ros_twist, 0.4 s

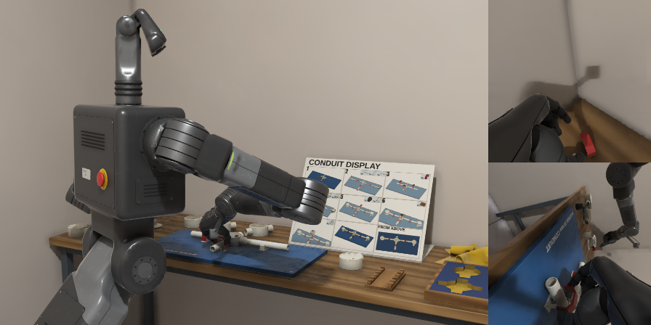R 361 162 44, 56 29 -77, -42 91 3, 20, tips 14 23 124, 15 71 125, 6 45 62, -10 43 56, -22 42 51. L 390 766 66, 45 -2 -89, -5 -100 0, 33, tips 15 -14 124, 15 -80 125, 6 -44 74, -10 -40 66, -22 -39 60. Base. Camera -590 -1275 540, 58 80 -15, 81 -59 -1

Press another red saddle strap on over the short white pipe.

right_twist: {linear: {x: -0.001, y: 0.000, z: -0.035}, angular: {x: 0.00, y: 0.00, z: 0.00}}
right_gripper: {position: 0.005}
right_thumb: {thumb_x: 0.000, thumb_y: 0.000, thumb_z: 0.000}
right_index: {index_x: 0.000, index_y: 0.000, index_z: 0.000}
right_middle: {middle_x: 0.000, middle_y: 0.000, middle_z: 0.000}
right_ring: {ring_x: 0.000, ring_y: 0.000, ring_z: 0.000}
right_little: {little_x: 0.000, little_y: 0.000, little_z: 0.000}
left_twist: {linear: {x: 0.000, y: 0.000, z: 0.000}, angular: {x: 0.00, y: 0.00, z: 0.00}}
left_gripper: {position: 0.033}
left_thumb: {thumb_x: 0.000, thumb_y: 0.000, thumb_z: 0.000}
left_index: {index_x: 0.000, index_y: 0.000, index_z: 0.000}
left_middle: {middle_x: 0.000, middle_y: 0.000, middle_z: 0.000}
left_ring: {ring_x: 0.000, ring_y: 0.000, ring_z: 0.000}
left_little: {little_x: 0.000, little_y: 0.000, little_z: 0.000}
cmd_vel: {linear: {x: 0.000, y: 0.000}, angular: {z: 0.000}}
